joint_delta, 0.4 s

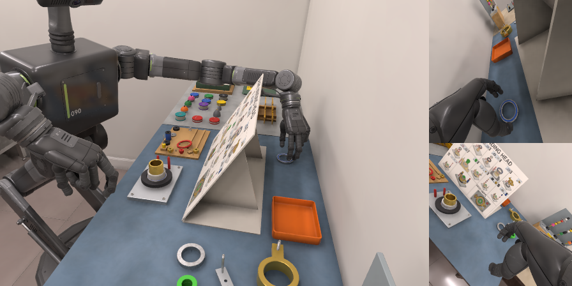R joints 113 79 -83 122 97 -70 10, 432 -277 162, 1 0 -100, 82 58 0, 57, tips 15 11 124, 24 82 126, 6 83 125, -10 41 66, -21 39 60. L joints 89 38 -69 50 100 -69 -45, 676 287 41, 0 -1 -100, -63 78 -1, 66, tips 15 -6 124, 24 -87 125, 6 -87 125, -10 -40 66, -22 -39 60. Torso joints 192. Base. Camera 857 -558 533, -41 77 -50, 87 49 3

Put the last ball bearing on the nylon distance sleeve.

R500500500500500500500501t500500500i500500500m500500500r500500500l500500500 L476506505509498519491500t500500500i500500500m500500500r500500500l500500500 B500500500
